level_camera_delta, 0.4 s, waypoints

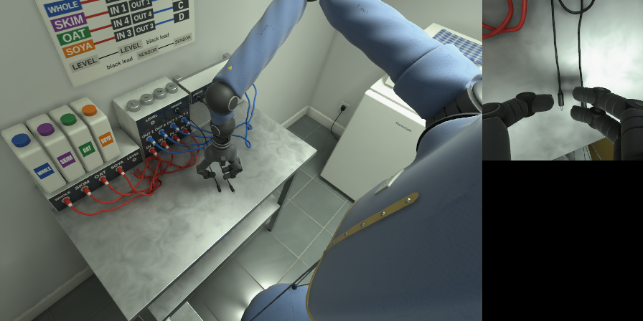R 1 841 607, -1 100 0, 97 0 23, 24, tips 0 -24 158, 15 23 160, -15 22 160. Base. Camera 898, 8 77 63, 100 -10 0

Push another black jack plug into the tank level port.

R501511486499486500499t500500500i500500500m500501500 B500500500
